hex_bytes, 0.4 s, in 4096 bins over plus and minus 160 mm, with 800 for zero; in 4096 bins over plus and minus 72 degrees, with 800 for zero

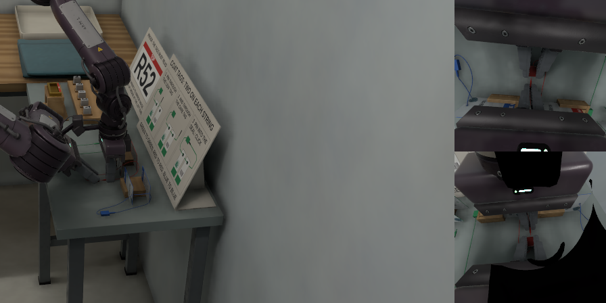R -213 1035 1613, 68 70 21, 30 0 -95, 13. L -172 1038 1624, 0 100 0, -30 0 95, 3. Base. Camera 1050, 6 50 87, 99 -12 0

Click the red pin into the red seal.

800800800800800800FFB8298057FB800800800F36800800800
